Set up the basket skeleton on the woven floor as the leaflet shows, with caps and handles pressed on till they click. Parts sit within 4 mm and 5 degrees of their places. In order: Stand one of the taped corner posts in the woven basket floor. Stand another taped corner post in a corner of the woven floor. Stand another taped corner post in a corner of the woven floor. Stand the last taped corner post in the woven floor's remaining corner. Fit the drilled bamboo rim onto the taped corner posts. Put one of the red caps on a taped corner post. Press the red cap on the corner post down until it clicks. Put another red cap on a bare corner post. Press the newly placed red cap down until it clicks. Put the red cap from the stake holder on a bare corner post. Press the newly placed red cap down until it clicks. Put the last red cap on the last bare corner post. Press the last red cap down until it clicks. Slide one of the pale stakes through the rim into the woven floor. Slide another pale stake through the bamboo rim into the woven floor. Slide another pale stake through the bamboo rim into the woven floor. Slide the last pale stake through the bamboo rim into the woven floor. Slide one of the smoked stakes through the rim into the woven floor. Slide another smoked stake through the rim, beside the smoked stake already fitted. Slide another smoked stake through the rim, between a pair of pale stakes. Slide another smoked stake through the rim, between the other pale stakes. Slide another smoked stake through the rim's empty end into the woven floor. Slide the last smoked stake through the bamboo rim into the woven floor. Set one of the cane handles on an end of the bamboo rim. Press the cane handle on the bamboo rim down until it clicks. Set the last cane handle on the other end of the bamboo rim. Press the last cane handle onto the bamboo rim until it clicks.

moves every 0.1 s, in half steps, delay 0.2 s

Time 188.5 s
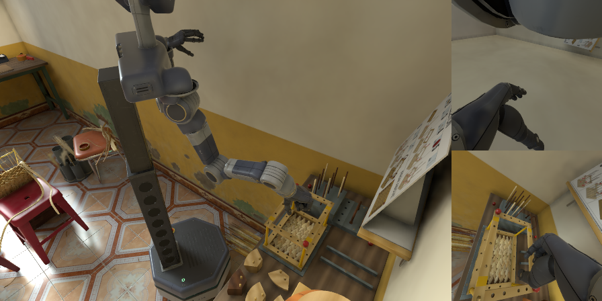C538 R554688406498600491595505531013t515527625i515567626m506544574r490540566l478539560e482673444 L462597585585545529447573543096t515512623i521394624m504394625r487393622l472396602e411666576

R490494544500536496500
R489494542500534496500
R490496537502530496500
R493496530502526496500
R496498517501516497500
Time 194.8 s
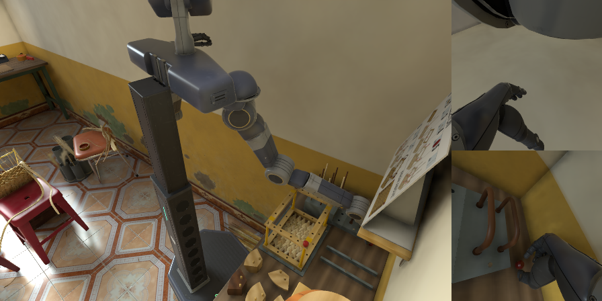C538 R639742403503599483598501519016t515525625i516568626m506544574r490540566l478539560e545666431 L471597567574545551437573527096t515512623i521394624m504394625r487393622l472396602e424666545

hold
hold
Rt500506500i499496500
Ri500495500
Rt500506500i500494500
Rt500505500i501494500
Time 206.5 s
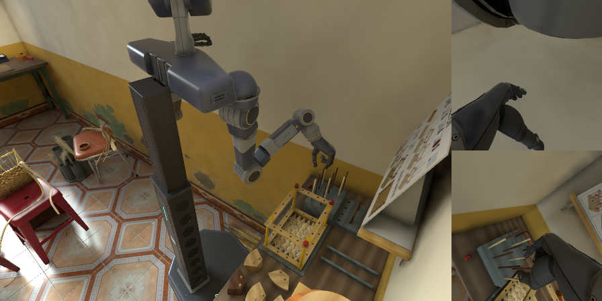C538 R596689471492597478598504479016t515525624i515568626m506544574r490540566l479539559e517674446 L471597567574545551437573527096t515512623i521394624m504394625r487393622l472396602e424667545

R502554574483476499500
R501586542482476497500
R498606515485476498500
R498610501487478499500
R498612497486478497500
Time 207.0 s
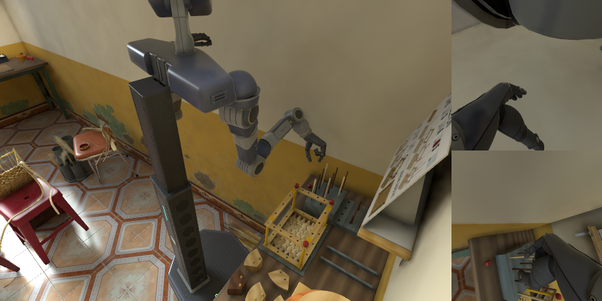C538 R597706485499592462600501500016t515525624i515568626m506544574r490540566l479539559e518673449 L470597567574545551437573527096t515512623i521394624m504394625r487393622l472396602e424666545

R498610497486480497500
R498598497487482499500
R498576497490486499500
R498542497496492500500
hold
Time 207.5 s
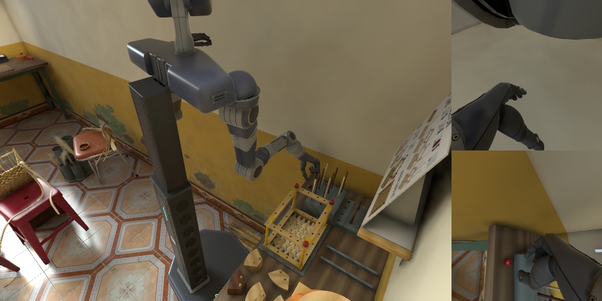C538 R597734485508586450598501517016t515525624i515568626m506544574r490540566l479539559e517674446 L471597567574545551437573527096t515512623i521394624m504394625r487393622l472396602e424666545

R498500497
R498500497502500499500
R499500498
hold
hold
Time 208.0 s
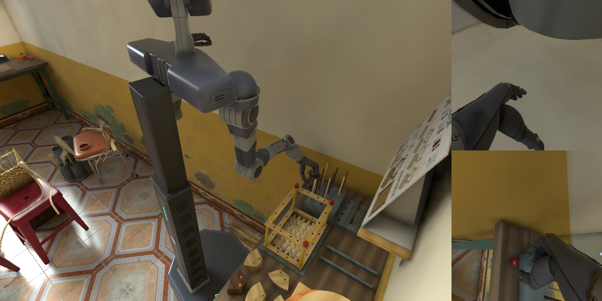C538 R597735485509586450598501519016t515525624i515568626m506544574r490540566l479539559e517674446 L470597567574545551437573527096t515512623i521394624m504394625r487393622l472396602e424667545

hold
R503514498
R504530500
R504532500
R502526499501498497500
R499516498
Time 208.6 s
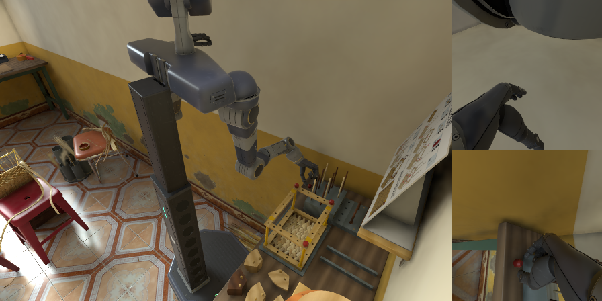C538 R598741485509586450598500519016t515525624i515568626m506544574r490540566l479539559e519673448 L471597567574545551437573527096t515512623i521394624m504394625r487393622l472396602e424667545

R498506497500500500500
hold
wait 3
Rt500508500i500493499
Rt500510500
Rt500507500i500494500
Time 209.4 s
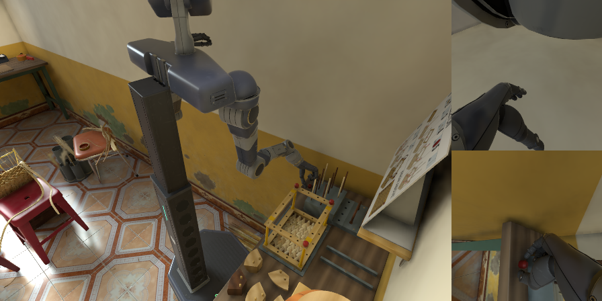C538 R598743485510586450598500519016t515525624i515568626m506544574r490540566l479539559e519673448 L471597567574545551437573527096t515512623i521394624m504394625r487393622l472396602e424667545

Rt500504500i500496500
Rt501501499i501497499
Rt501506498i501493497m500500498r500500498l500500498
Rt502511496i502489496m500500497r500500497
Rt501511497i501491497l501500497
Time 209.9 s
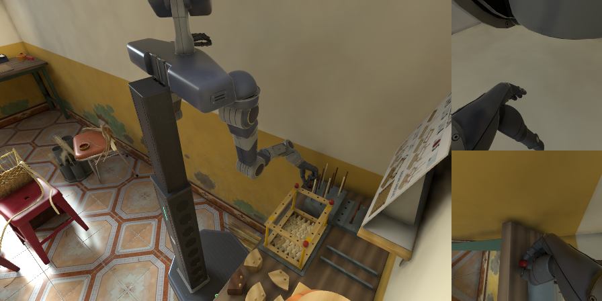C538 R598743485510586450598500519006t515532624i516562625m506544574r490540566l479539559e519673448 L470597567574545551437573527096t515512623i521394624m504394625r487393622l472396602e424667545

R499484498m500500497r500500497
R498456497i501491497m500500497r500500497l501501498
R491428494m500500497l500500498
R479410490m500500497r500500497l500500498
R473400487500502500500
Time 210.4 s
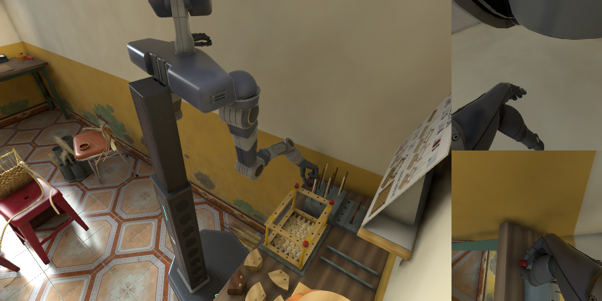C538 R597734485510586450598500519005t515533624i515561625m506544569r490540561l479540555e517674445 L471597567574545551437573527096t515512623i521394624m504394625r487393622l472396602e424667545

R470398486m500500497r500500497l500501498
R470398486
R473398487498502501500m500500497r500501498l500501498
R474400481
R475404468500502500500
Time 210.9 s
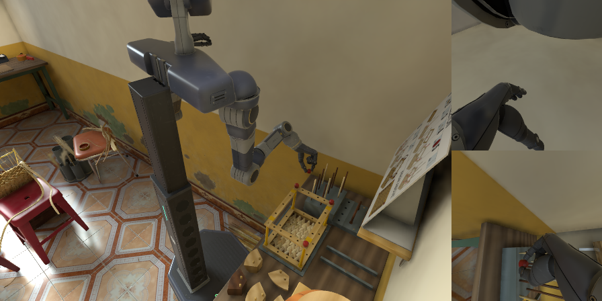C538 R590708482510587451598499518005t515533624i515561625m506544566r490540558l479541553e513675440 L470597567574545551437573527096t515512623i521394624m504394625r487393622l472396602e424667545

R484422444m500501498r499501499l500501499
R497450417498502501500
R507474399498504501500
R512488393r500501499
R514492392
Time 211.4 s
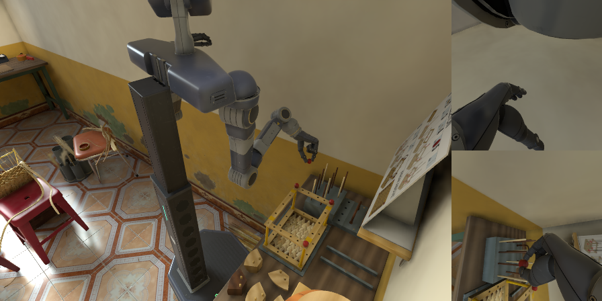C538 R587688465508587451599500516006t515533624i515561625m507545562r490542557l478542551e509676433 L470597567574545551437573527096t515512623i521394624m504394625r487393622l472396602e424667545

R514492392
R512494393500502500500
R511494394
R508494393
R502496392499502498500
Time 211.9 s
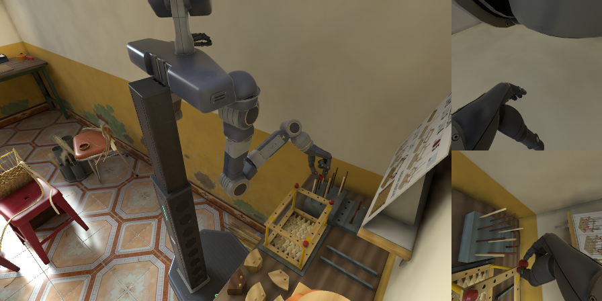C538 R590686435507587451599500515006t515533624i515561625m507545562r490542556l478542551e499675425 L471597567574545551437573527096t515512623i521394624m504394625r487393622l472396602e424667545

R498496400
R494498416
R494500442
R497498473
hold
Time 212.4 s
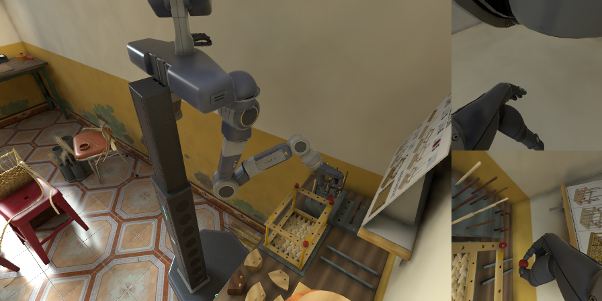C538 R590686412507587450599500514006t515533624i515561625m507545562r490542556l478542551e492674424 L471597567574545551437573527096t515512623i521394624m504394625r487393622l472396602e424667545

hold
hold
hold
B500501499
B497507492
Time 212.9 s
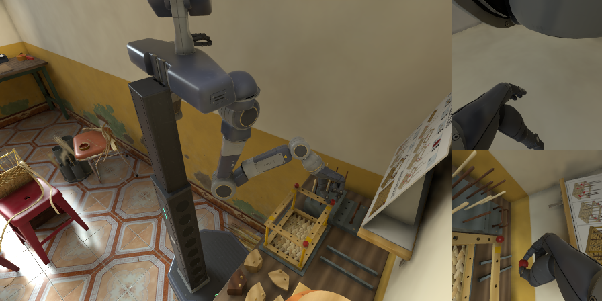C538 R590685411508586450599500514006t515533624i515561625m507545562r490542556l478542551e492674424 L471597567574545551437573527096t515512623i521394624m504394625r487393622l472396602e424667545

B491519480
R494498502 B485532467
B481543457
B479550450
B478553447
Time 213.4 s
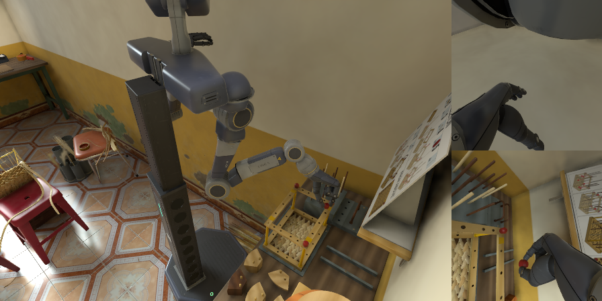C538 R573686405502587450600500505006t515533624i515561625m507545562r490542556l478542551e476674428 L469596572578545544440573533096t515512623i521394624m504394625r487393622l472396602e420667556

B479551448
B481546452
B484537461
B489525473
B495512487
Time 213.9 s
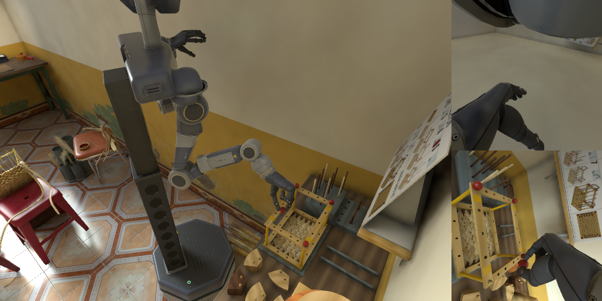C538 R538685403494586450599499488006t515533624i515561625m507545562r490542556l478542551e446674442 L464597585585545529447573542096t515512623i521394624m504394625r487393622l472396602e415667578

hold
hold
hold
hold
hold
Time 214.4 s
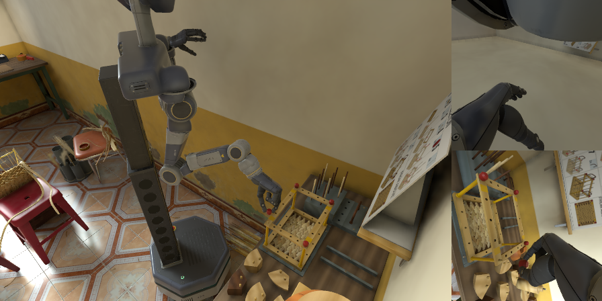C538 R533686401492587450599500484006t515533624i515561625m507545562r490542556l478542551e443674444 L466597586585545527448573544096t515512623i521394624m504394625r487393622l472396602e415667580

hold
hold
hold
hold
hold
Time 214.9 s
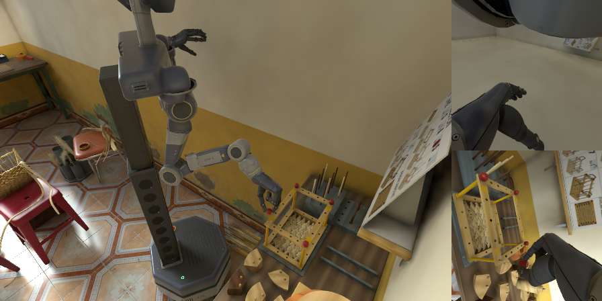C538 R532685402492586450599500484006t515533624i515561625m507545562r490542556l478542551e443674444 L465597587585545526448573544096t515512623i521394624m504394625r487393622l472396602e415667580

hold
hold
hold
hold
hold
